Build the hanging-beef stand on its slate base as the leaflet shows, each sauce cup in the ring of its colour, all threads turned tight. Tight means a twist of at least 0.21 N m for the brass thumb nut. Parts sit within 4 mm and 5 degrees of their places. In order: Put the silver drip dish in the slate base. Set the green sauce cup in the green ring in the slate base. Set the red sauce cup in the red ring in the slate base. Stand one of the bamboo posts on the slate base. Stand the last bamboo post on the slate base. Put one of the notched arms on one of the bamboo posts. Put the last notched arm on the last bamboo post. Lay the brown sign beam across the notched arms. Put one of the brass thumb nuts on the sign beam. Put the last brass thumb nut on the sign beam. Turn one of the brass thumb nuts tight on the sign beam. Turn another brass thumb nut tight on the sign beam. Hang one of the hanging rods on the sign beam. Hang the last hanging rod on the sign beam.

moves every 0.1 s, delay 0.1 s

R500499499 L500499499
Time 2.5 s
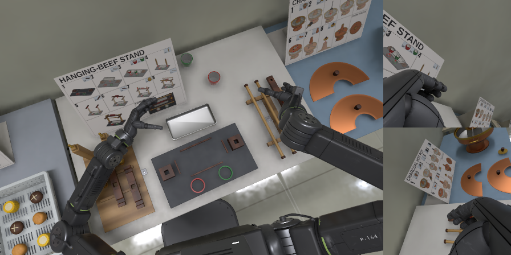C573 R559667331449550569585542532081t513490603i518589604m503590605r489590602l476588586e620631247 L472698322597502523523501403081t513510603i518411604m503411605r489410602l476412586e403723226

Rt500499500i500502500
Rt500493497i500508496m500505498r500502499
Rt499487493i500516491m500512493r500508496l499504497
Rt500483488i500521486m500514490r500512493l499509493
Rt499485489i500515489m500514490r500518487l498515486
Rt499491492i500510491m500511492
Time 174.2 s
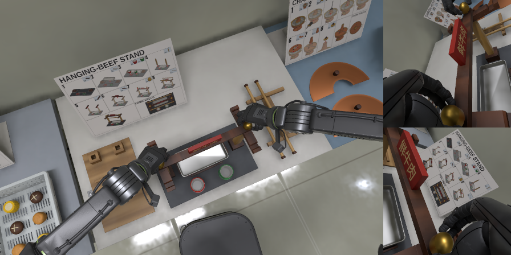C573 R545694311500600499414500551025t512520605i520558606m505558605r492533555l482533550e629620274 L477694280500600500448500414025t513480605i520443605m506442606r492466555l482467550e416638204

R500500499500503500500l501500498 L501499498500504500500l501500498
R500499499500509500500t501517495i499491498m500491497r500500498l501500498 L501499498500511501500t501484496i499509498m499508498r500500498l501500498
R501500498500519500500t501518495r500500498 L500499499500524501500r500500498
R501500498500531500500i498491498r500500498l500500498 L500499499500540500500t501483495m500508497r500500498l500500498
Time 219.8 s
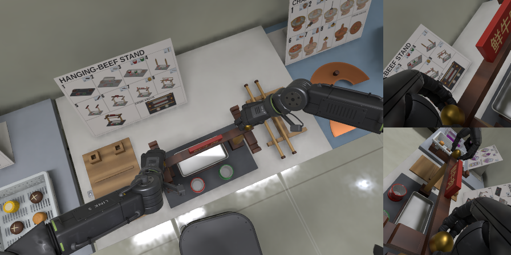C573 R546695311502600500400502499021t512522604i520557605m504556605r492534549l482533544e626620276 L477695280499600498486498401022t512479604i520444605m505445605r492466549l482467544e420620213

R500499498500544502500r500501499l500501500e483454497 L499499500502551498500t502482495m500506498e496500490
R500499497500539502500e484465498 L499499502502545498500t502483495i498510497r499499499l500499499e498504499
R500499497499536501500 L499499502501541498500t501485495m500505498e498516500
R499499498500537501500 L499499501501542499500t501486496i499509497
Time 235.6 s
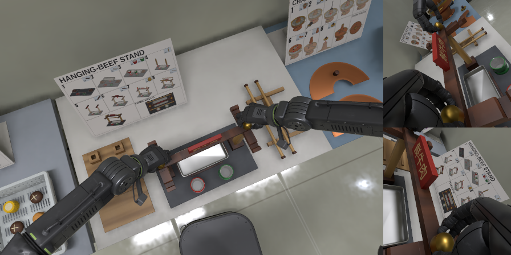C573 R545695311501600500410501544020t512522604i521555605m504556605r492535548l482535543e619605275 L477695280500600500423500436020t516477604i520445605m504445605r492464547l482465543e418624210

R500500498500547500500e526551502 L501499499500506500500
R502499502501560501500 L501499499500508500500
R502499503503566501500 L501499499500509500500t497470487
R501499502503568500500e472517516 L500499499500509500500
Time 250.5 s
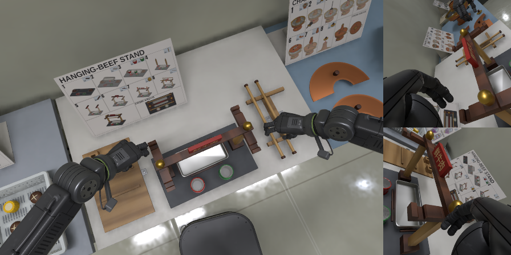C573 R568697303494600499403494523040t513513604i520566605m506565605r492534556l482533550e650628258 L460676281503599513432512428040t512487604i520435605m505434605r492467556l482467550e413623192

R512548495501476503500 L472493500506476496500
R511551496501476503500e488525512 L472492500506477497500
R511552496501476503500 L472492500506477497500
R511551496501477503500 L472492500506476497500
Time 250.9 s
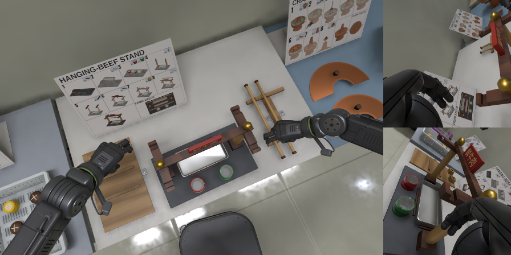C573 R572713302491600497400491497040t513513604i520566605m506565605r492534556l482533550e646637261 L451674282503598520454519413040t512487604i520435605m505434605r492467556l482467550e413626184

R510548496501479503500 L472492500506476497500
R508544496502481503500 L473492500506476497500
R507539496502483502500 L473492500506476497500
R507533497501485502500 L473492500506477497500
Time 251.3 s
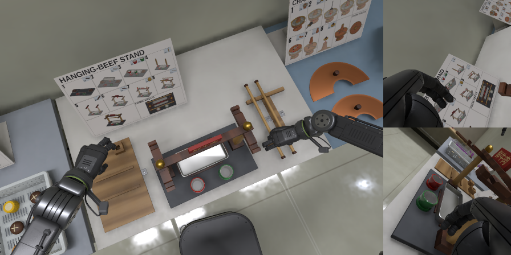C573 R575727301488599496404488477040t513513604i520566605m506565605r492534556l482533550e642644264 L443672282501597526476525406040t512487604i520435605m505434605r492467556l482467550e412627179

R506527497501488501500e484516509 L475492500505478497500
R504520498501491501500 L477493499505480497500
R503513498501494500500 L480494500504482498500
L483495499504485498500
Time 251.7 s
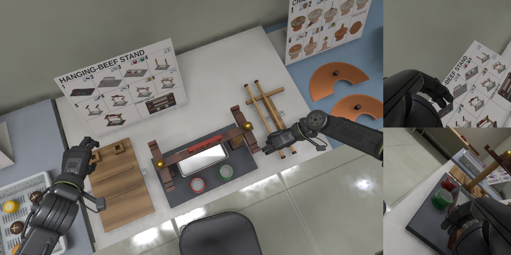C573 R576736301487599495408486463040t513513604i520566605m506565605r492534556l482533550e637651267 L434669282497595531503531405040t512487604i520435605m505434605r492467556l482467550e413629175

R501502499500499500500 L486495499503487499500
L489496499503490499500
R500499499
L497498499501497500500
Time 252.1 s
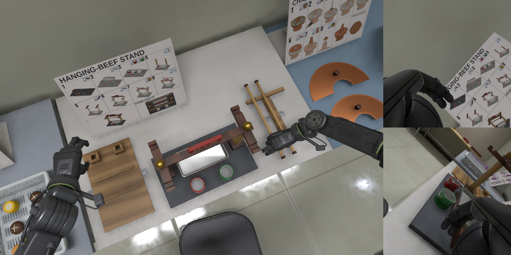C573 R577737300487599495408486462040t513513604i520566605m506565605r492534556l482533550e637651267 L430668283495594534514534407040t512487604i520435605m505434605r492467556l482467550e413629174

L499499499
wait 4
R501500500
hold
hold
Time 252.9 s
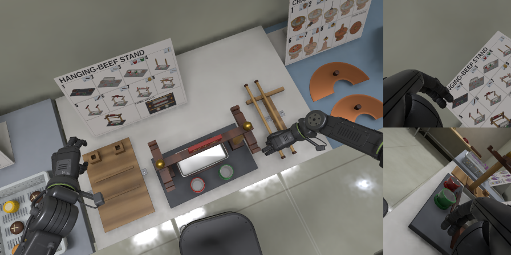C573 R577737300487599495408486462040t513513604i520566605m506565605r492534556l482533550e637651267 L429668283494594534516534407040t512487604i520435605m505434605r492467556l482467550e413629174

hold
B501499500
B506494500
B516484500
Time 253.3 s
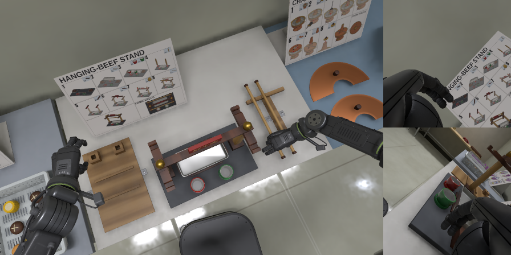C573 R577737301487599495408487462040t513513604i520566605m506565605r492534556l482533550e637651267 L429668283494594534516535407040t512487604i520435605m505434605r492467556l482467550e413629174

R502501502 B526473500
B533464500
B537460500
B537461500
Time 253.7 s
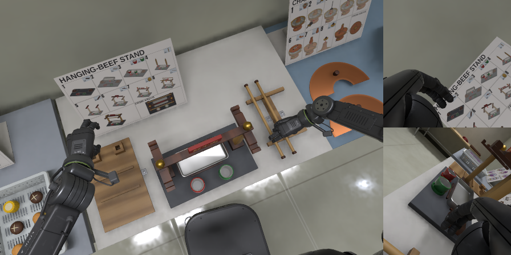C573 R586737316487599495408487462040t513513604i520566605m506565605r492534556l482533550e644652279 L438668297494594534516534407040t512487604i520435605m505434605r492467556l482467550e420629187

B532466500
L497499494 B524475500
B513486500
hold
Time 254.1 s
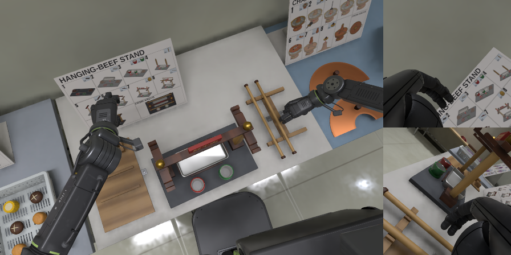C573 R596737332487599495408486462040t513513604i520566605m506565605r492534556l482533550e656651298 L449668314494594534515534407040t512487604i520435605m505434605r492467556l482467550e432630204

hold
hold
hold
hold
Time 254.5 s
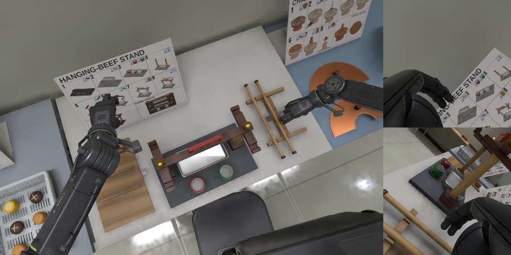C573 R596736331488599495408487462040t513513604i520566605m506565605r492534556l482533550e656651298 L448668312494594534516535408040t512487604i520435605m505434605r492467556l482467550e432630204

hold
hold
hold
hold
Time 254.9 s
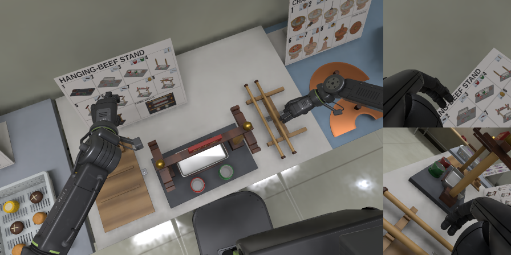C573 R596737332487599495408486462040t513513604i520566605m506565605r492534556l482533550e656651298 L448668313494594534516534407040t512487604i520435605m505434605r492467556l482467550e432629205

hold
hold
hold
hold
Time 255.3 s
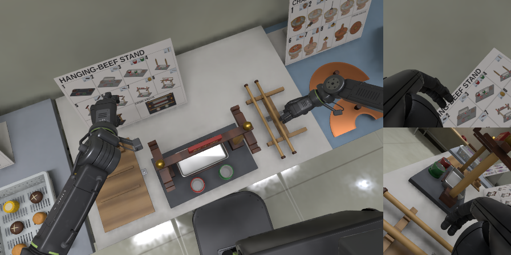C573 R596737332487599495408486462040t513513604i520566605m506565605r492534556l482533550e656651298 L448668313494594534516534407040t512487604i520435605m505434605r492467556l482467550e432629205

R497504504t500503500i500497500m500498500
R493509510t500505500i500495500m500496500
R487515517m500496500
R484520521t500504500i500496500m500496500
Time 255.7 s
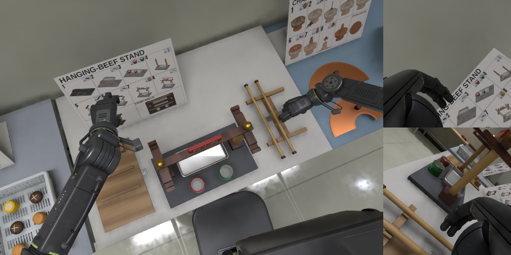C573 R594738333487599495408486462034t513516604i520562605m506563605r492534556l482533550e654653299 L448668313494594534516535407040t512487604i520435605m505434605r492467556l482467550e432629205

R484524521i500499500m500499500e465528509
R487527517t501509499i500495499m500496499r500500498l500500499e466531505
R491527510500500500500t500499500i500499500m500501500r499500500l500500501e470530501
R495525504t500507499i500496499m500496499r500500499l500500499
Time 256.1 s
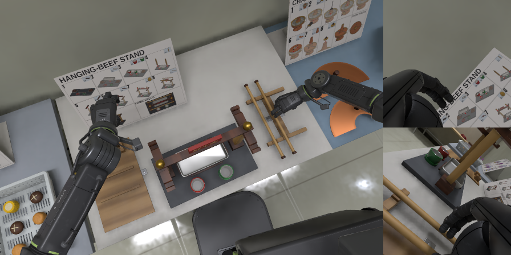C573 R589746340487599494409486462025t513522604i520558605m506559604r492534555l482533550e643661302 L448668314494594534516534407040t512487604i520435605m505434605r492467556l482467550e432629205

R498521500t499497501i500502501m500501501r500500501l500500501
R499516499501500500500m500500501
hold
Ri500501500
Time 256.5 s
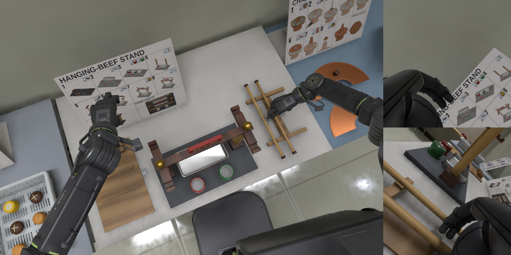C573 R588753341487599494409486462027t512520604i520559606m506560605r492534556l482533550e636668301 L448668313494594534516534407040t512487604i520435605m505434605r492467556l482467550e432630205

hold
R501500499
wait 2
Rt501509501i499496501m497495501
Rt501511500m497494500
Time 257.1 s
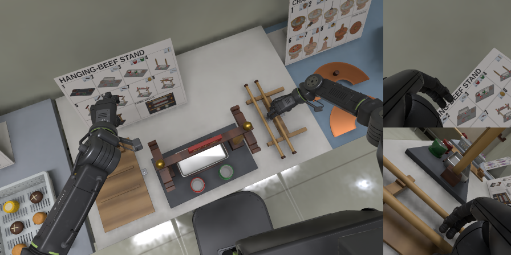C573 R588754341487599495409486462026t512520605i520559606m505559606r492534556l482533550e636668301 L448668313494594534516534407040t512487604i520435605m505434605r492467556l482467550e432630205

Rt501512500i499496501m498494500
Rt501511498i499493499m500493498
Ri499492498m501493498
Rt501511497i499492498m500493498
